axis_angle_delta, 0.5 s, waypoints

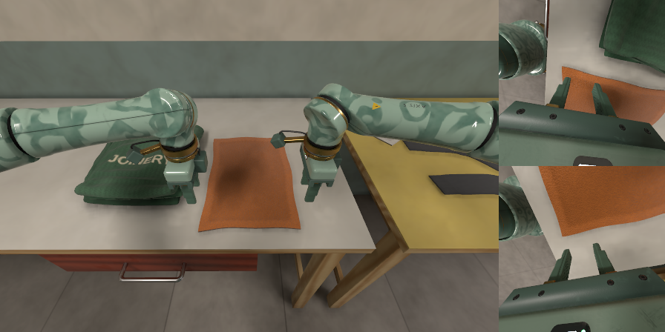R 499 -141 902, 0 0 -100, 100 -1 0, 42. L 493 134 903, 0 0 -100, 100 2 0, 42. Base. Head 0 45. Camera 179 0 1301, 71 0 -71, 0 -100 0

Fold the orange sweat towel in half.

right position: -3.6 2.7 -5.9; rotation: 0.64 0.77 0.07 0.2
left position: -3.4 -1.5 -5.9; rotation: -0.45 0.89 -0.05 0.3
base: 0.0 0.0 0.0
head: 0.0 0.1
